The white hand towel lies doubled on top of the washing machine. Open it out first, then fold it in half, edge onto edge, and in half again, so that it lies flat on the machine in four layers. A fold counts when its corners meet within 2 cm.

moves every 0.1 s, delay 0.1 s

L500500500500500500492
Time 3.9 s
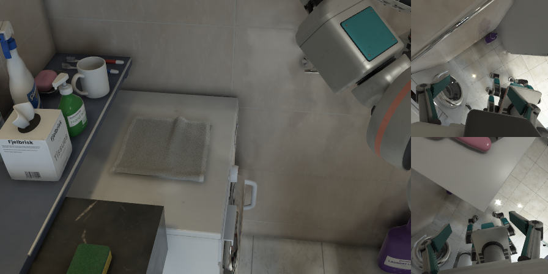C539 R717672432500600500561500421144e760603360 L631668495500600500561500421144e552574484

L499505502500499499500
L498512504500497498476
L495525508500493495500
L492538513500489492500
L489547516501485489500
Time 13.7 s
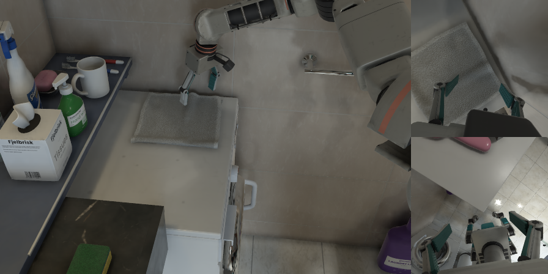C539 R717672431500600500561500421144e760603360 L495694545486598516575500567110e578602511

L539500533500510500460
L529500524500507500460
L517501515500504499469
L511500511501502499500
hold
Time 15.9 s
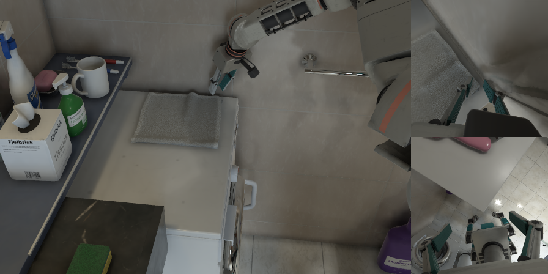C539 R717672431500600500561500421144e761603360 L509696556474591532582503557038e597596511

L498505498501500499500
L496509496502499498500
L495512495502499497500
L496512495
L498511498
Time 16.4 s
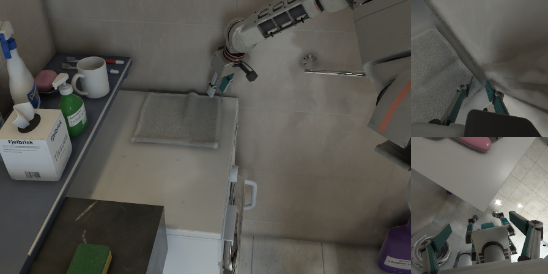C539 R717672432500600500561500421144e761603360 L508699554476591533582501557040e594596511

L500511499e497508502
hold
L500505499500500500490
L498501499
L496500497500500500482
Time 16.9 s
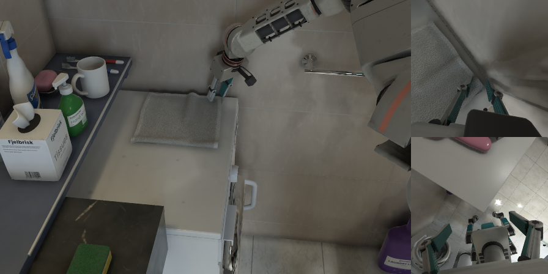C539 R717672432500600500561500421144e761603360 L508702554477591533582500557031e592598512

L495500497
L495500496500500500490
L495500496
L494500496500500500495
L494500497
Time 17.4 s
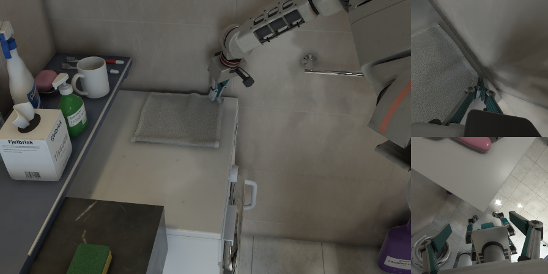C539 R717672431500600500561500421144e761603360 L506702553477591533582500557005e591598512

L494500497
hold
hold
hold
hold
L499494494499499499500
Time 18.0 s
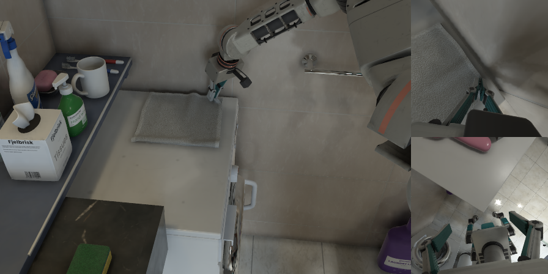C539 R717672432500600500561500421144e761603360 L504702552477591533582500557004e589598512

L498487487498499498500
L497477475496498497500
L497470463495497495500
L496468451494496495500
L495469443493496494500
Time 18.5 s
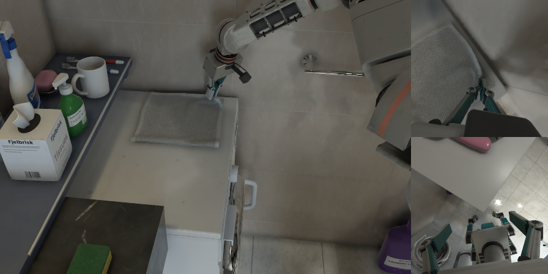C539 R717672432500600500561500421144e761603360 L503694543479593529581499559004e590594510

L494474437493497495500
L493478434493497495500
L494483432494497495500e489486492
L494487432494497495500
L494491431494497495500
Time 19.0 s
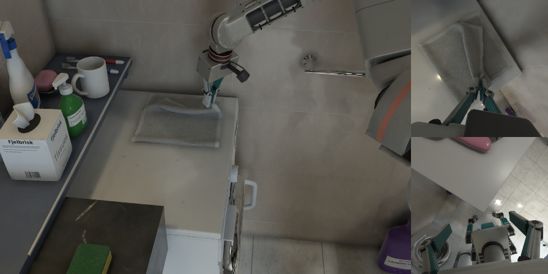C539 R717672431500600500561500421144e761603360 L501684517485597521578499563004e588586506

L493494431494497496500
L494498430495497496500
L494501429495497496500
L494504430495497496500
L493507430494497496500
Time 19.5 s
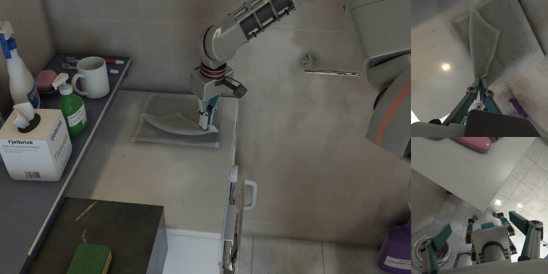C539 R717672432500600500561500421144e760603360 L499682488490599513575499566004e579582503

L494510431494497496500
L494514431494497496500
L494519433494497496500
L494522435494497496500
L495525443494497496500
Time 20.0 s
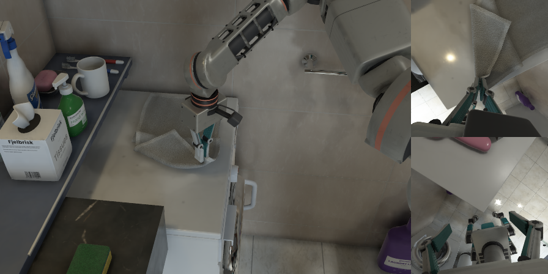C539 R717672431500600500561500421144e761603360 L496688459496600506573499569004e564587500

L496525451495498496500e466542499
L496524462e473546502
L497523468498499499500e479546503
L497521475e483539501
L498519480e486532499
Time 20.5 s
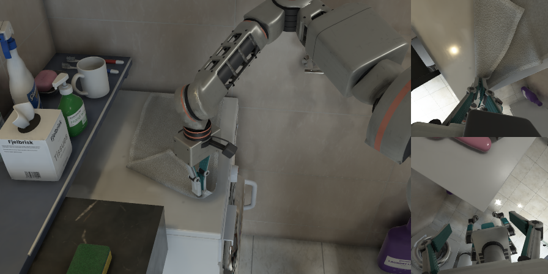C539 R717672432500600500561500421144e761603360 L495698441500600501571499570004e550603499

L499513487e491521499
Le496512500
hold
hold
hold
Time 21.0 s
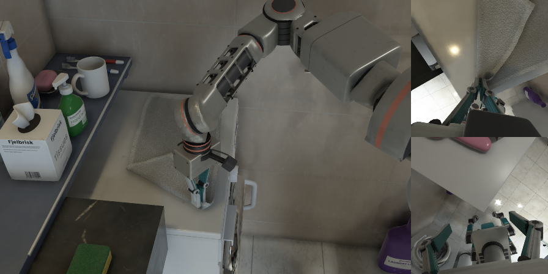C539 R717672432500600500561500421144e760603360 L494702437500600501571500570004e546612499

hold
L501499498499500500536
L501498497
L503498493e499506500
L504496491e498509500
L504491491e499510501
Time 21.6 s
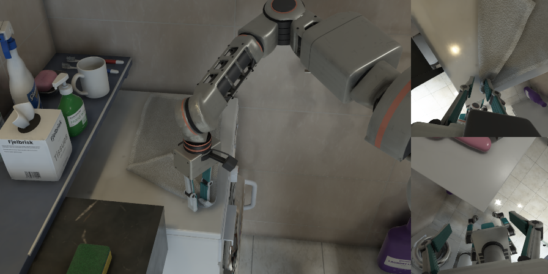C539 R717672432500600500561500421144e760603360 L495701436500600500571500570040e546612499

L502482497500499500500e502505502
L498473507500498500500
L494468519500496500500e514493508
L489475537500493500500e520491511
L484488551500490500500
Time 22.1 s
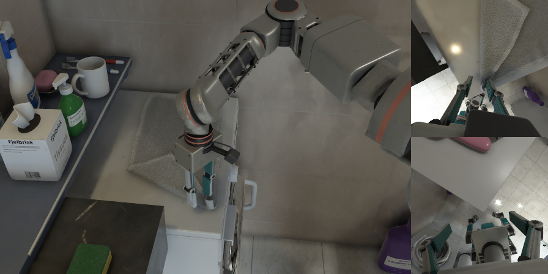C539 R717672431500600500561500421144e760603360 L495694436500600500570500572040e548613500

L481499561501488499500
L479504564500488500500
L479504565501488500500
L480504565500488500500
L481505562501488500500
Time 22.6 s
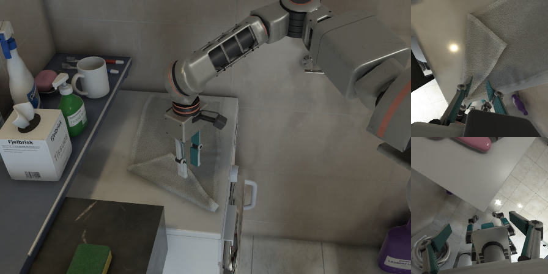C539 R717672431500600500561500421144e761603360 L487691459500600500558500582040e557610505

L482504557501489500500
L485504545501491501500
L489502533501494501500
L494502519
hold
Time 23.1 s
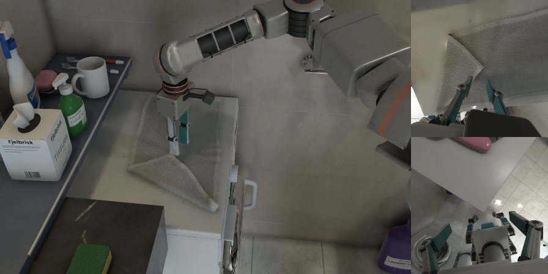C539 R717672432500600500561500421144e761603360 L480693481500600500545500589040e559611506

hold
hold
hold
L497500500500497500500
L494500499500493500500
L488501499500488500500
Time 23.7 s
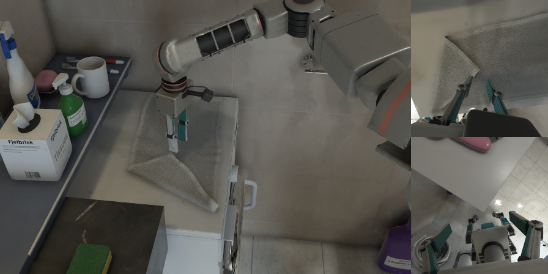C539 R717672432500600500561500421144e761603360 L479693484500600500544500590040e559611506

L485502499500484500500
L484507499500483500500
L486513499500485500500
L491518500500490500500
L495519500
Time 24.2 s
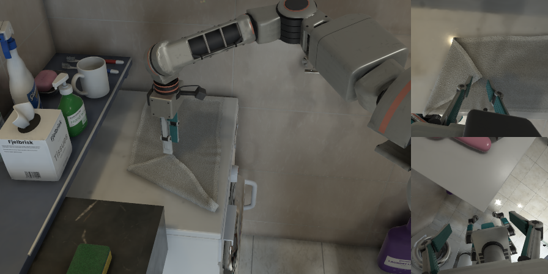C539 R717672432500600500561500421144e761603360 L474695483500600500525500597040e554615504

L499518500
L500515500
L500511500
L500505500500500500490
L499501498
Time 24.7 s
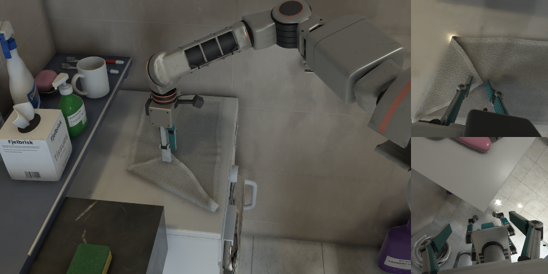C539 R717672432500600500561500421144e761603360 L473702483500600500521500598040e552617503

L499500496500500500480
L499500494
L499500494500500500490
L499500493
L498500493500500500495
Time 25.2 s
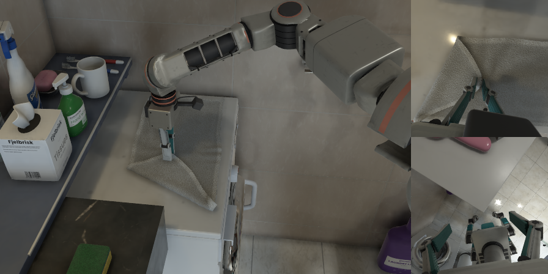C539 R717672432500600500561500421144e761603360 L472702481500600500521500598009e552617503

L498501493
L498501494
L499501495
L500500497
hold
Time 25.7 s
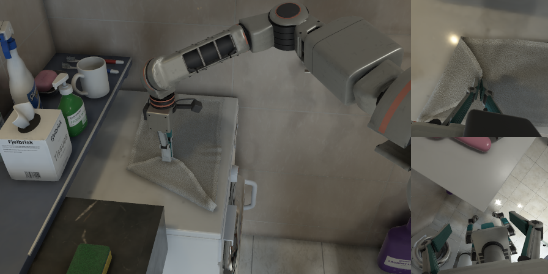C539 R717672432500600500561500421144e761603360 L472703479500600500521500598004e550618502

hold
hold
L497494497500502500500
L494487492500505500500
L488478482500510500500
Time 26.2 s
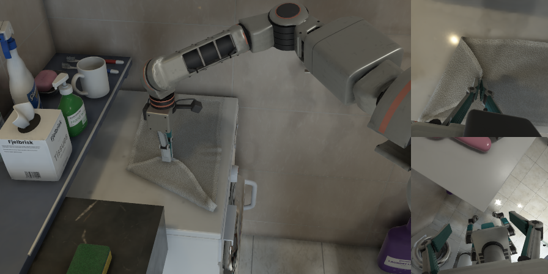C539 R717672432500600500561500421144e761603360 L471702478500600500522500598004e550618502

L483472473501513500500
L476472463501515500500
L471477455500516500500
L467486449500517500500
L465495446500517500500
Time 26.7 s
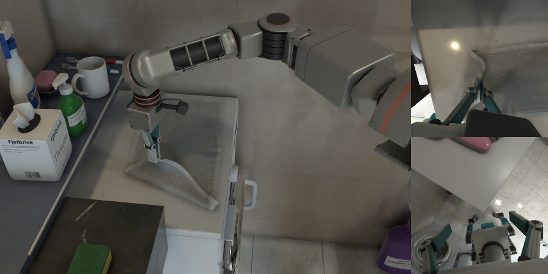C539 R717672432500600500561500421144e761603360 L463691465500600500540500592004e543622497

L465506447500517500500
L467515450500516501500
L473522458501514501500
L479525467501511501500
L485524477
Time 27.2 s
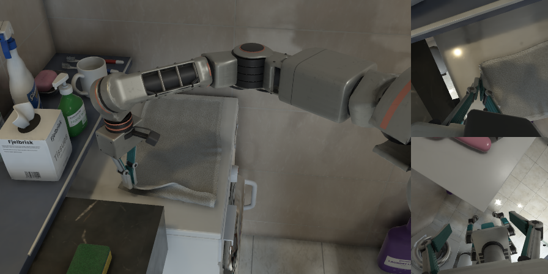C539 R717672432500600500561500421144e761603360 L450695444501600500559499581003e527633481

L490521485500504501500
L494514492
L498507496
hold
hold
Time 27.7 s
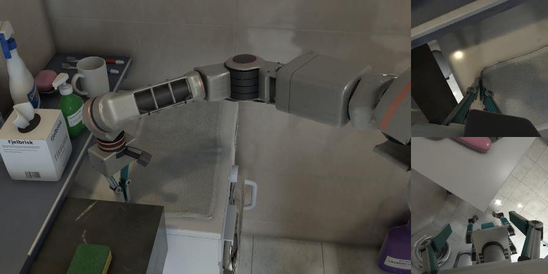C539 R717672432500600500561500421144e761603360 L446702439500600500563500578003e523637475

hold
L499499499500500500536
L497498497
L494497494
L492496491
L493491492
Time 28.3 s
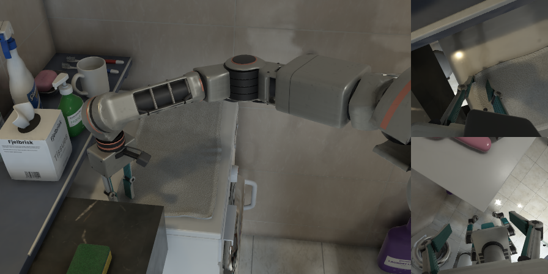C539 R717672432500600500561500421144e761603360 L446702438500600500563500578040e522637474

L496483496
L503472506500500501500
L510467518501501502500
L519473534502502503500
L527485548503503503500
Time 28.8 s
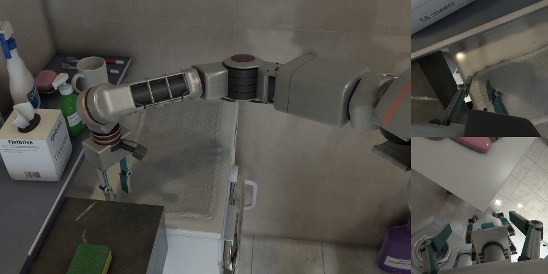C539 R717672431500600500561500421144e761603360 L445694438499600501563500577040e522635474

L533496556504503504500
L535501560504503504500
L535502560504503504500
L535502560503503503500
L535502559503503503500
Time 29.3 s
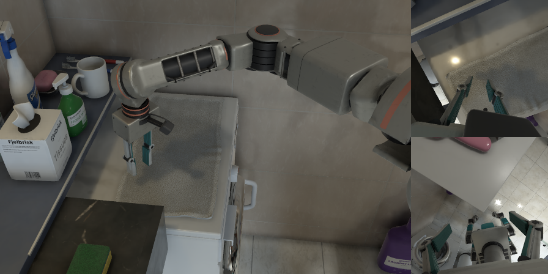C539 R717672432500600500561500421144e761603360 L457690460493600506566500575040e538625493

L535502559503503504500
L535502559504503504500
L535502560504503504500
L535502560504503504500
L535502560503504504500
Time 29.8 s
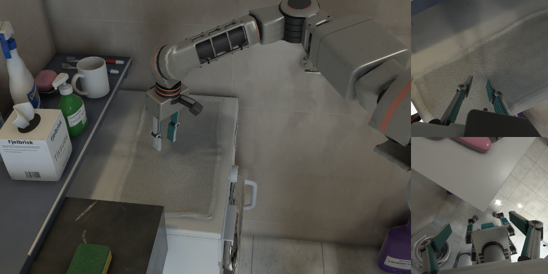C539 R717672432500600500561500421144e761603360 L472691485487598512569500572040e558613506

L535502560503504504500
L535502559504503504500
L535502559504503504500e545481507
L535502559504503504500e540478503
L535502560504504504500e540482502
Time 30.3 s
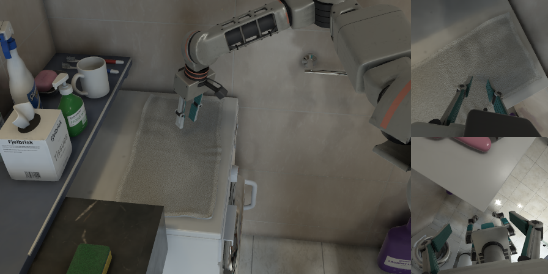C539 R717672432500600500561500421144e761603360 L486692510482597517573502569040e578606512

L535502560504503504500e539489502
L535502560504503505500e535488500
L535502560504503505500
L533502556504503504500e529490498
L531501552504503504500e522492498
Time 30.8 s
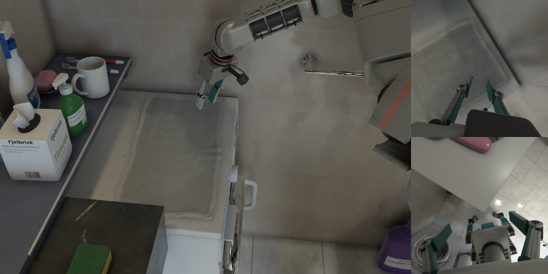C539 R717672432500600500561500421144e760602360 L500693535476594523576503565040e594600512

L525501543503503503500e517494498
L519500531e509491497
L510500517502501501500
hold
hold
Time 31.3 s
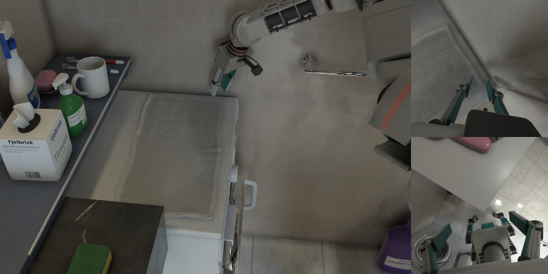C539 R717672431500600500561500421144e761603360 L510694551473592528578504563040e601597512

L500500501500500500500
hold
hold
hold
L499507500
